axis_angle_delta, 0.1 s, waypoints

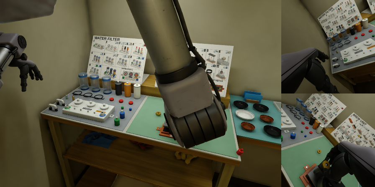R 416 -391 156, -1 1 -100, 100 3 -1, 19, tips 14 31 123, 22 66 125, 5 64 124, -12 42 57, -27 39 52. L 436 224 235, 0 0 -100, -100 0 0, 96, tips 15 12 123, 26 -105 124, 5 -106 125, -16 -106 122, -40 -102 103. Base. Camera -274 -277 569, 88 2 -47, 3 -100 1

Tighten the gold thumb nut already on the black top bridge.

right position: 0.3 0.1 0.0; rotation: -0.01 -0.01 -1.00 37.8; gripper: 0.5; thumb: 0.2 1.1 -0.3; index: -0.1 -0.6 -0.2; middle: 0.0 -0.3 -0.1; ring: 0.0 0.1 -0.1; little: 0.0 0.1 -0.2
left position: 0.0 0.0 0.0
base: 0.0 0.0 0.0
